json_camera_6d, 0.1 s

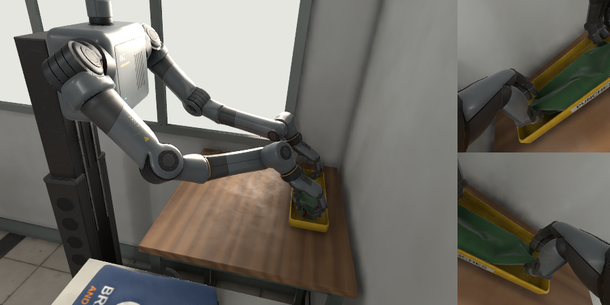R 255 180 988, 2 87 49, 96 12 -26, 37, tips 17 20 123, 26 73 125, 6 73 125, -15 74 121. L 298 88 1169, 0 90 43, -95 -13 27, 36, tips 17 -20 123, 26 -73 125, 6 -73 125, -15 -73 121. Base. Camera 651, 5 -88 -47
{"right": {"position": [0.255, 0.180, 0.988], "rotation": [0.281, -0.471, 0.836, 0.960, 0.119, -0.255], "gripper": 0.037, "thumb": [0.017, 0.020, 0.123], "index": [0.026, 0.073, 0.125], "middle": [0.006, 0.073, 0.125], "ring": [-0.015, 0.074, 0.121]}, "left": {"position": [0.298, 0.088, 1.169], "rotation": [-0.301, 0.405, -0.863, -0.954, -0.132, 0.270], "gripper": 0.036, "thumb": [0.017, -0.020, 0.123], "index": [0.026, -0.073, 0.125], "middle": [0.006, -0.073, 0.125], "ring": [-0.015, -0.073, 0.121]}, "base": [0.000, 0.000, 0.000]}

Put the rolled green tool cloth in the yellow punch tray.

{"right": {"position": [0.253, 0.169, 0.977], "rotation": [0.281, -0.471, 0.836, 0.960, 0.119, -0.255], "gripper": 0.037, "thumb": [0.017, 0.020, 0.123], "index": [0.026, 0.074, 0.124], "middle": [0.006, 0.073, 0.125], "ring": [-0.014, 0.074, 0.121]}, "left": {"position": [0.298, 0.074, 1.164], "rotation": [-0.300, 0.406, -0.863, -0.954, -0.133, 0.270], "gripper": 0.036, "thumb": [0.017, -0.020, 0.123], "index": [0.026, -0.073, 0.125], "middle": [0.006, -0.073, 0.125], "ring": [-0.015, -0.073, 0.121]}, "base": [0.000, 0.000, 0.000]}
